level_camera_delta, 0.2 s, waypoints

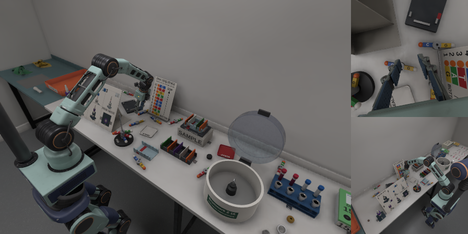R -248 765 1154, -28 95 16, 50 0 86, 47. Base. Camera 1687, 1 58 81, 100 -2 0

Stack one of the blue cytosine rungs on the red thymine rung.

R501500500501499500500 B515570500
